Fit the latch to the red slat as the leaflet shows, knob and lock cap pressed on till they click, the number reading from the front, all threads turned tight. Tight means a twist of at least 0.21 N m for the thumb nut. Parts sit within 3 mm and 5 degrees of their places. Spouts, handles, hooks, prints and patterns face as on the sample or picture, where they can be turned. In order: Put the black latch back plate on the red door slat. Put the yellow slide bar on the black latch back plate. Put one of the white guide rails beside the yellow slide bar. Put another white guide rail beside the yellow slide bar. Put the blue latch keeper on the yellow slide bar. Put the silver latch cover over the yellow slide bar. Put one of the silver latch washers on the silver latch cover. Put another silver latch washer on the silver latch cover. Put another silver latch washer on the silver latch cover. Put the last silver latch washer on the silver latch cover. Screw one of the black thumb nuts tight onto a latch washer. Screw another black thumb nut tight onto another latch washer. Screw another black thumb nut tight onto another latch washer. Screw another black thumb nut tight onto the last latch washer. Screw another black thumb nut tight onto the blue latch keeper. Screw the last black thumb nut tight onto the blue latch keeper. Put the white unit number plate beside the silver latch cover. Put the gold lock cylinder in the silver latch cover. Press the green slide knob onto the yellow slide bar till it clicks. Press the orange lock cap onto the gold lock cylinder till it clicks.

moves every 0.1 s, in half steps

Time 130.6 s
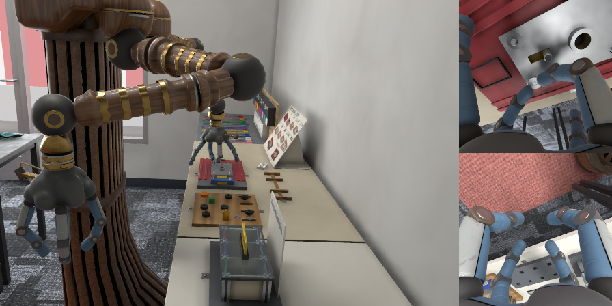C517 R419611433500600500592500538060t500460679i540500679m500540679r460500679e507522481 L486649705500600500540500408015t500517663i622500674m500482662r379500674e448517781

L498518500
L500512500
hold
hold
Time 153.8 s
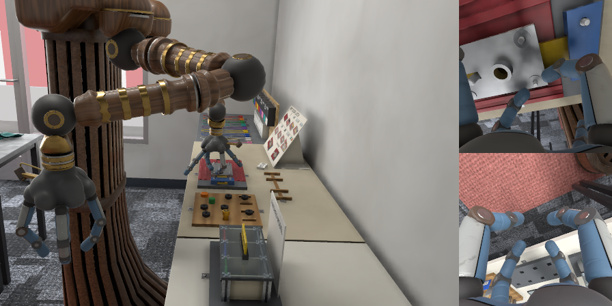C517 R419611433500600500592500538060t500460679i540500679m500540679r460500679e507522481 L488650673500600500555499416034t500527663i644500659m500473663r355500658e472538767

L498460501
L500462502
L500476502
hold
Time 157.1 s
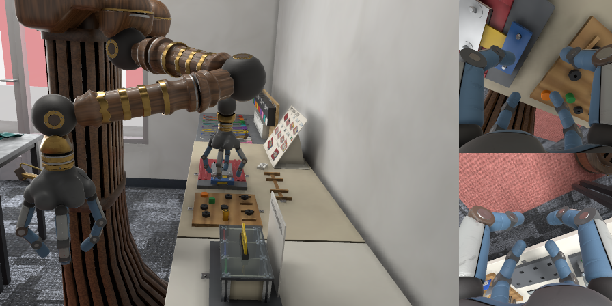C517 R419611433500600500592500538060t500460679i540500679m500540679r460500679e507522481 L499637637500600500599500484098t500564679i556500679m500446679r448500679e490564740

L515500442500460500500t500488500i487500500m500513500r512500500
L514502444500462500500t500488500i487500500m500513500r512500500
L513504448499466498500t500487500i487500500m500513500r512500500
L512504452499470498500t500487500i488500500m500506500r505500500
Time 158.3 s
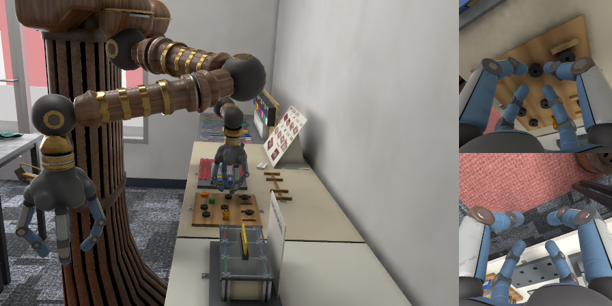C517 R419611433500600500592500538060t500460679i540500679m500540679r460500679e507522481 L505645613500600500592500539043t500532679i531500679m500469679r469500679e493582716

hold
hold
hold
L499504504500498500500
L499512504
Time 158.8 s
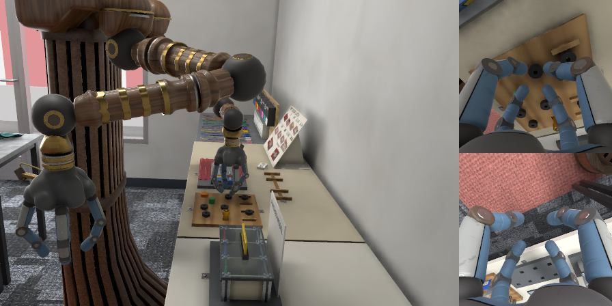C517 R419611433500600500592500538060t500460679i540500679m500540679r460500679e507522481 L506646613500600500592500539044t500532679i532500679m500469679r468500679e493582717

L500518502e493510496
L498520501e493512494
L498520501
L498516501
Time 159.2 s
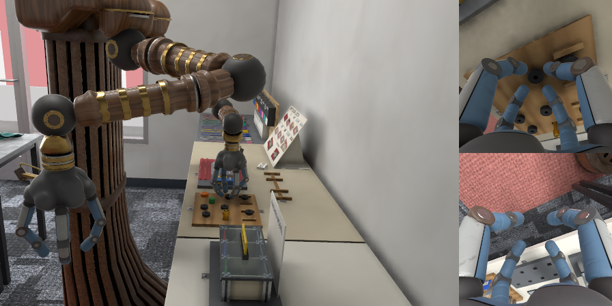C517 R419611433500600500592500538060t500460679i540500679m500540679r460500679e507522481 L506650613500600500592500539044t500532679i532500679m500469679r468500679e491584717

L498510501
L498508501
hold
hold
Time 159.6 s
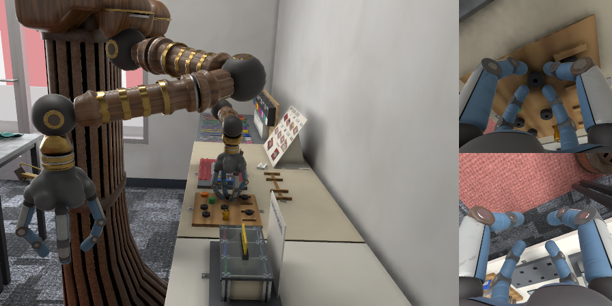C517 R419611433500600500592500538060t500460679i540500679m500540679r460500679e507522481 L506652613500600500592500539044t500532679i532500679m500469679r468500679e491585717

hold
Lt500494500i494500500m500505500r505500500
hold
Lt500494500i494500500m500506500r506500500
Lt500494500i494500500m500506500r506500500
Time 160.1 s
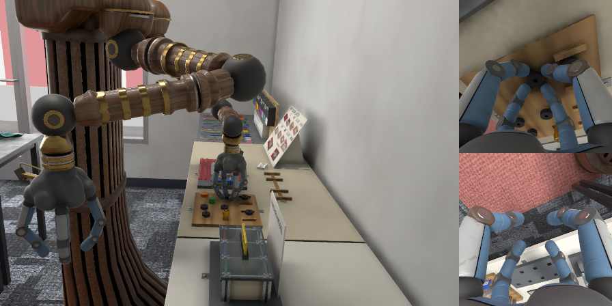C517 R419611433500600500592500538060t500460679i540500679m500540679r460500679e507522481 L506652613500600500592500539033t500526679i527500679m500473679r473500679e491585717

Lt500494500i494500500m500506500r506500500
Lt500494500i494500500m500506500r506500500
Lt500499499m500501499r506500499
Lt500495497i493500496m500507496r506500496
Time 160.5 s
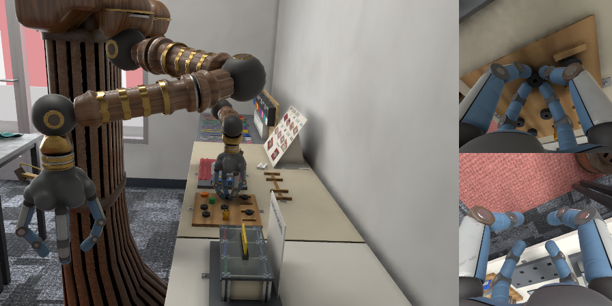C517 R419611433500600500592500538060t500460679i540500679m500540679r460500679e507522481 L506652613500600500592500539025t500522680i523500681m500477680r478500680e491584717

Lt500490494i486500491m500515492r513500492
Lt500485492i479500487m500521488r520500488
L500490502t500485492i478500488m500522488r520500489
L500476502i479500489
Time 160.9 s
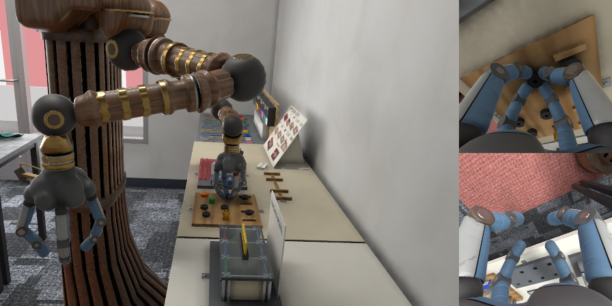C517 R419611433500600500592500538060t500460679i540500679m500540679r460500679e507522481 L506651613500600500592500539022t500520678i521500679m500478678r479499678e491584717

L498466510500498500500m500521489
L497462520500492500500i479499488r519501489
L496462540500484500500m499521489
L496468563500478500500e488472555
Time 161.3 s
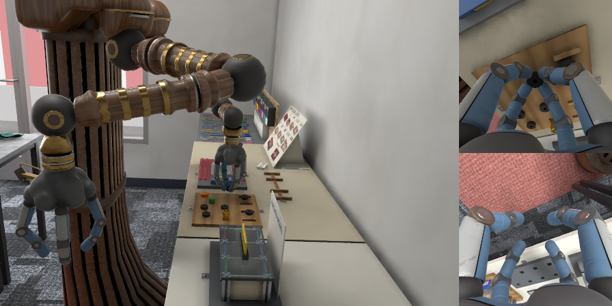C517 R419611433500600500592500538060t500460679i540500679m500540679r460500679e507522481 L506645616500600500590500543022t500520678i521500679m501478679r479499678e490583721

L497476584500472500500e483460574
L498482597502466500500e459474580
L497486600502462500500e438490579
L497488602500460502500
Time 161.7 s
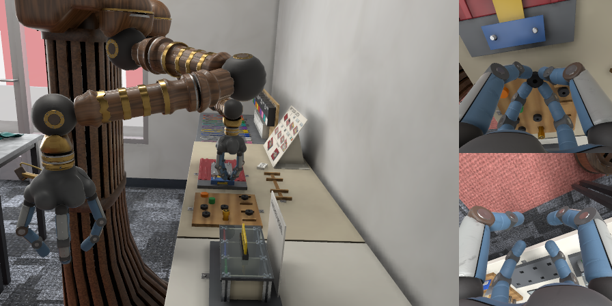C517 R419611433500600500592500538060t500460679i540500679m500540679r460500679e507521481 L505639638501600500575500566022t500520678i521500679m500478679r479499678e481577739

L497490602500458502500
L497490600502456500500
L497488600502456500500
L499488601502458500500i479498488r519502490
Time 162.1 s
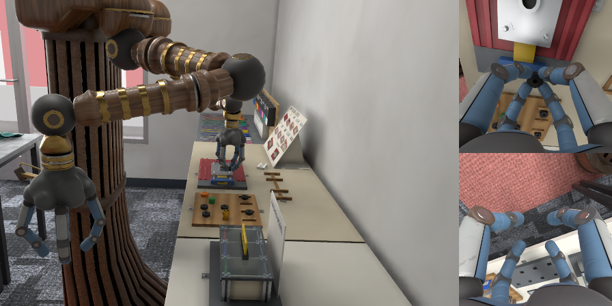C517 R419611433500600500592500538060t500460679i540500679m500540679r460500679e507522481 L505637660500600499549500587022t500520678i521500679m500478679r479499678e461575755

L497490600502458500500e414494546
L497490600502458500500e412496539
L497488602500458500500
L499488603500460500500
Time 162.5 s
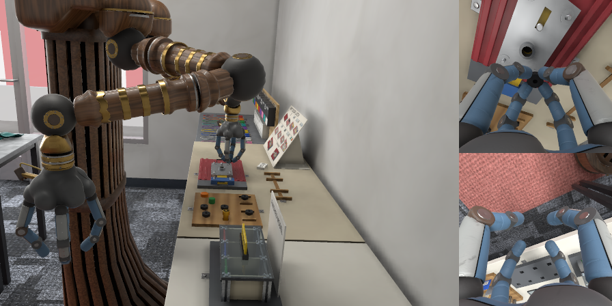C517 R419611433500600500592500538060t500460679i540500679m500540679r460500679e507522481 L505635682500600499519501598022t500520678i521500679m500478679r479500678e440573764

L498492598502464500500
L497498592502468500500
L497508576502472500500
L498518557502480500500
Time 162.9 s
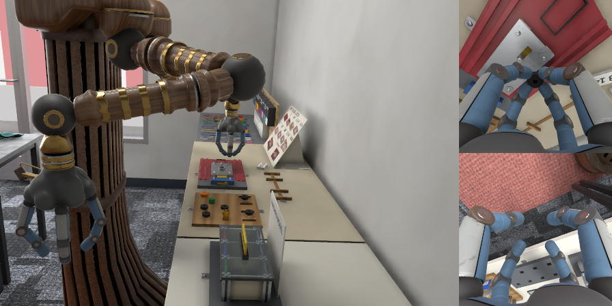C517 R419611433500600500592500538060t500460679i540500679m500540679r460500679e507522481 L504634702500600500494500600022t500520678i521500679m500478679r479500678e425571769

L499524537500486500500
L498528516500490500500
L497524503
hold
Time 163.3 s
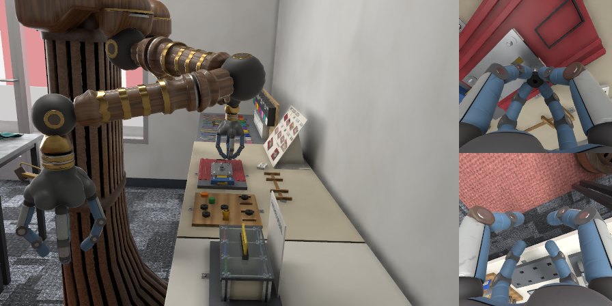C517 R419611433500600500592500538060t500460679i540500679m500540679r460500679e507522481 L504640706500600500486500599022t500520678i521500679m500478679r479500678e420572768

L498500500
hold
hold
L498504501
L498510501
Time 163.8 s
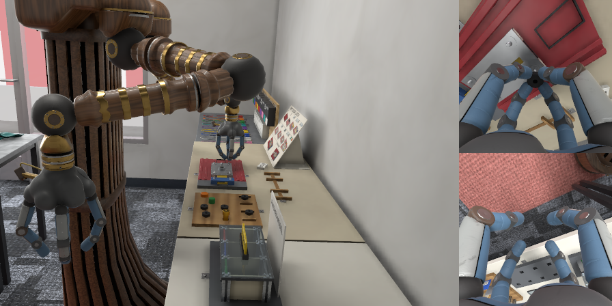C517 R419611433500600500592500538060t500460679i540500679m500540679r460500679e507522481 L504640706500600500486500599022t500520678i521500679m500478679r479500678e420572768

L498516500
L498520500
L498516501
L498510501
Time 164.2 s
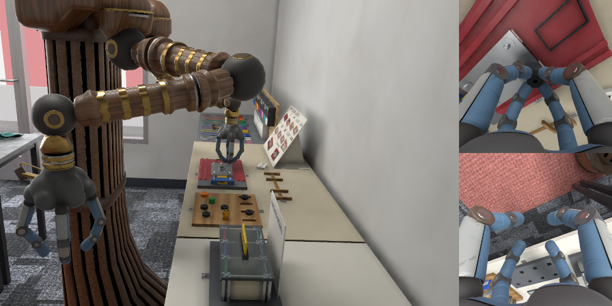C517 R419611433500600500592500538060t500460679i540500679m500540679r460500679e507522481 L504645706500600500486500599022t500520678i521500679m500478679r479500678e420573768

L498506501
hold
L498500500
hold
L498500500500506498500
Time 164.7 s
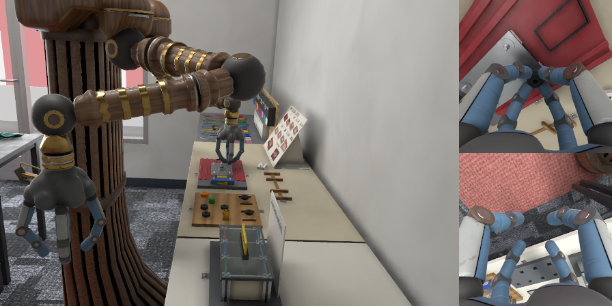C517 R419611433500600500592500538060t500460679i540500679m500540679r460500679e507522481 L504645706500600500486500599022t500520679i521500679m500478679r479500678e420573767

L498500500500546498500e514472516
L498500500500588500500
L498500501500606500500
L498500501500608500500
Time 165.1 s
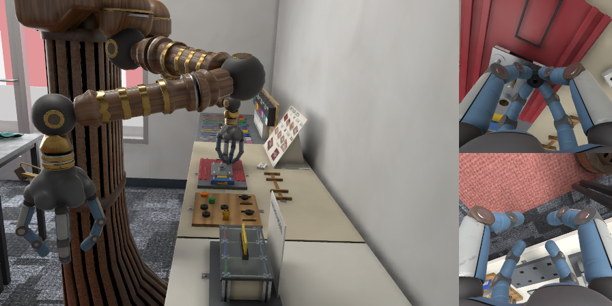C517 R419611433500600500592500538060t500460679i540500679m500540679r460500679e508522481 L504645706500600500530500595022t500520679i521500679m499479679r479501679e426562774

L498500501500608500500e544426528
L498500501498610501500
L498500501498610501500
L498500501500608500500
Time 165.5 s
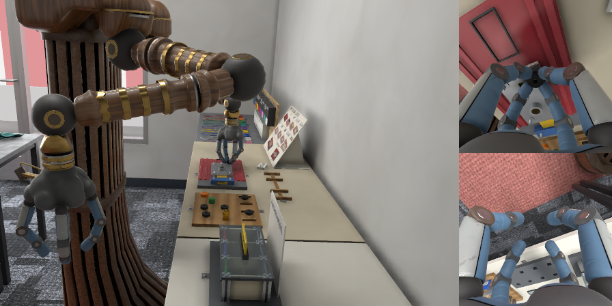C517 R419611433500600500592500538060t500460679i540500679m500540679r460500679e507522481 L504645706500600500595500531022t500520679i521499679m499479679r479501679e436544779

L498500501500606500500
L498500501498604500500
L498500501498604500500
L498500501500604500500
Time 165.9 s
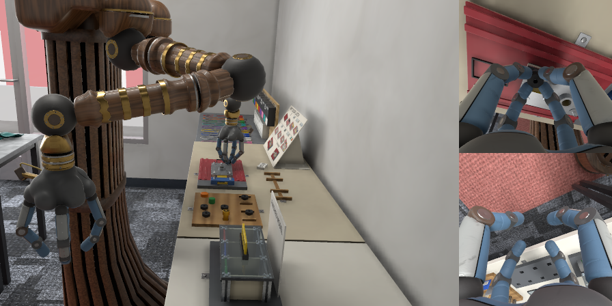C517 R419611433500600500592500538060t500460679i540500679m500540679r460500679e507522481 L505645706500600500588500453022t500520679i521499679m499479679r479501679e447528780

L498500501500604500500t500486493i480499489r520500489e548442492
L498500501500604500500
L498500501500604500500
L497500503500606500500
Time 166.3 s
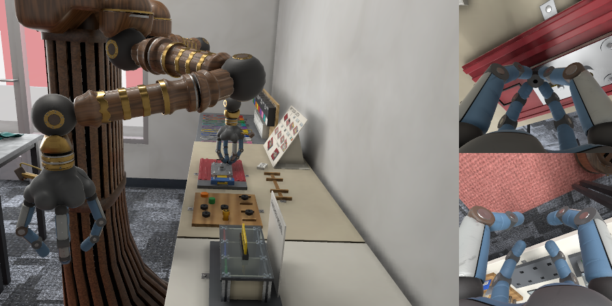C517 R419611433500600500592500538060t500460679i540500679m500540679r460500679e507522481 L504645706500600500528500404022t500520679i521500679m499479679r479500679e458515777

L497500503500608502500
L497500503500608502500
L497500503500608500500
L497500503500610500500
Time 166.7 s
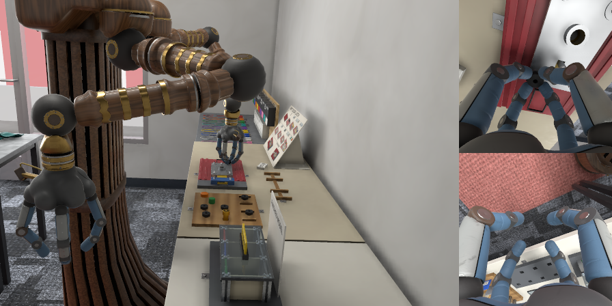C517 R419611433500600500592500538060t500460679i540500679m500540679r460500679e507522481 L504645706500600500448500415022t500521679i521500679m500479679r479500679e470501771

L497500503500610500500
L500500502500608500500
L500500502500604500500
L500500502500600500500e535472468
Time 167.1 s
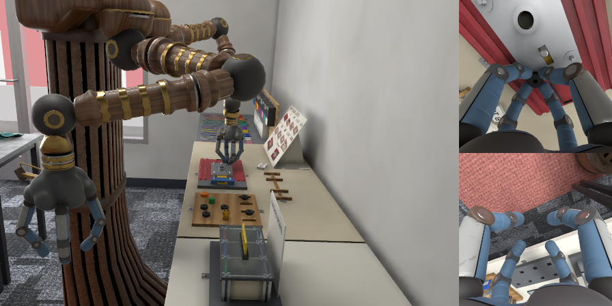C517 R419611433500600500592500538060t500460679i540500679m500540679r460500679e507522481 L504645706500600500402500480022t500520679i521500679m500479679r479500679e481490761

L500500502502596500500e513492491
L499498504500594500500e505498495
L499500504500594500500e502500499
L500500502500594500500e502504499
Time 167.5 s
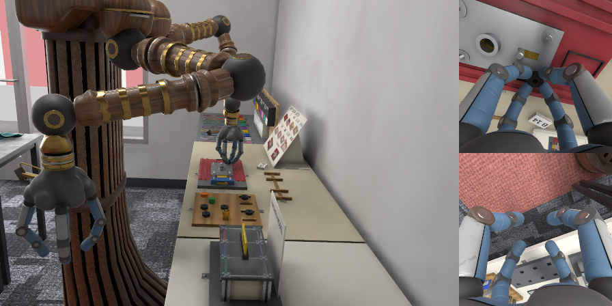C517 R419611433500600500592500538060t500460679i540500679m500540679r460500679e507522481 L504645706500600500414500551022t500520679i521500679m500479679r479500679e482489760

L500498502500592500500e503502497
L500500502500562500500e502502499
L498498501500524500500
hold
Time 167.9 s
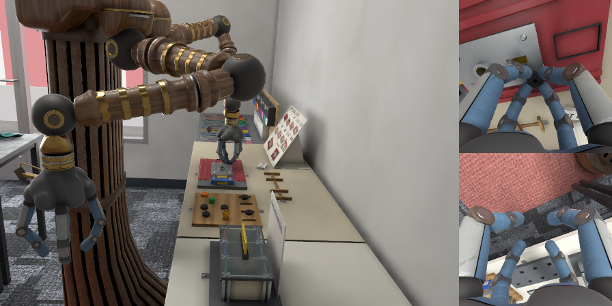C517 R419611433500600500592500538060t500460679i540500679m500540679r460500679e507522481 L504645706500600500445500584022t500520679i521500679m500478679r479500679e482488760

Lt500486492i479500488m500521488r519500489
Lt500488493i482500490m500518490r517500491
L500498500t500495497i492500496m500508496r507500496e497510503
L500496500500496498500t500501500i500499500m500499500r500501500e489512512
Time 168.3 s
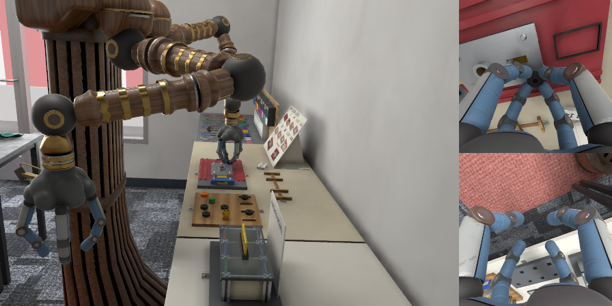C517 R419611433500600500592500538060t500460679i540500679m500540679r460500679e507522481 L504645706500600500445500583023t500522679i522500679m500478679r479500679e482489761

L500496500500494498500t500501500i501499500r499500500e483516516
L498498500500492500500t500501500i501499500m499498500r498500500e483518516
L498498500500482500500t500501499i501499499m499498499r498500499e483518516
L498498501500466500500t500504499i504500499m500496499r496500499
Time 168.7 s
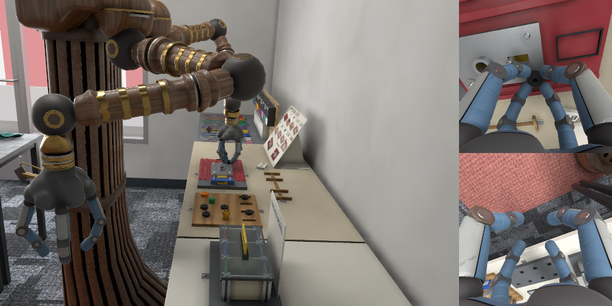C517 R419611433500600500592500538060t500460679i540500679m500540679r460500679e507522481 L505645706500600500436500576028t500524679i524500679m499476679r476500678e478493765

L498500500500438500500t500506500i506500499m500495500r495500500
L498500501500410500500i505500500
L498500501500396500500t500502500
L498500501500394498500e445564536
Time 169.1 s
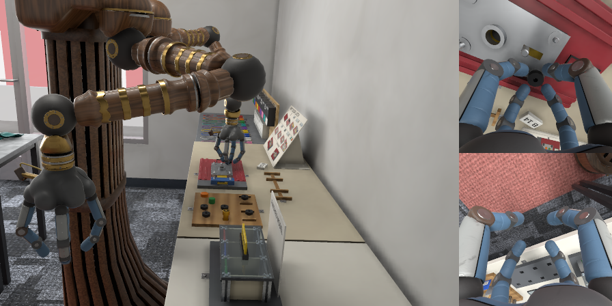C517 R419611433500600500592500538060t500460679i540500679m500540679r460500679e507522481 L505645706499600501402499518038t500529679i529500679m500472679r472500679e469501771

L498500500500394498500r499500500
L498500501500392500500
L500500502500392500500e449564522
L498500500500394498500
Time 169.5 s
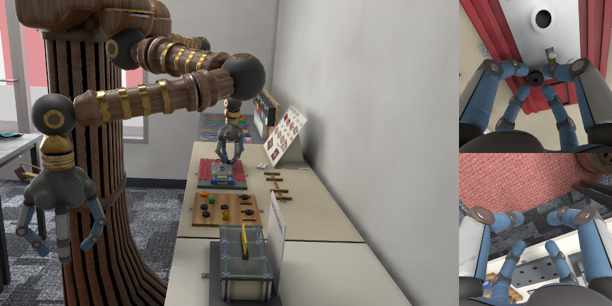C517 R419611433500600500592500538060t500460679i540500679m500540679r460500679e507522481 L505645706499600500420499440038t500529679i529500679m500471679r471500679e457516778

L498500500500394498500
L498500500500392498500e450570510
L498500500500392500500
L498500500500394500500e452574500
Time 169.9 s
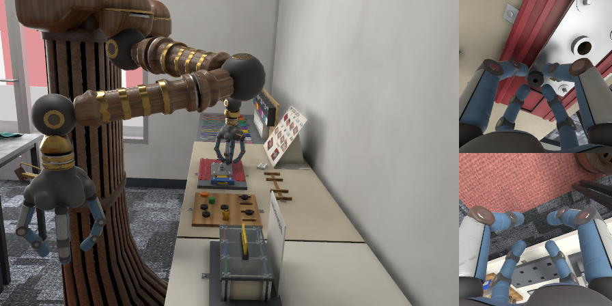C517 R419611433500600500592500538060t500460679i540500679m500540679r460500679e507522481 L505645706499600500490499401038t500529679i529500679m500471679r471500679e446530780

L498500501500394500500
L498500501502394499500
L498500501502392500500e458574487
L498500500500394500500
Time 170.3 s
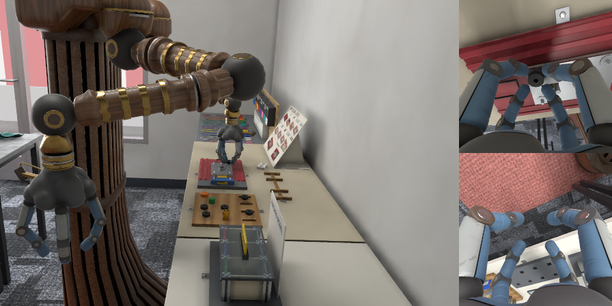C517 R419611433500600500592500538060t500460679i540500679m500540679r460500679e507522481 L504645706499600499566500425038t500529679i529500679m500471679r471500679e435546779

L498500500500402498500e470554486
L498498500502412499500
L498498500502414500500
L498500500500406500500
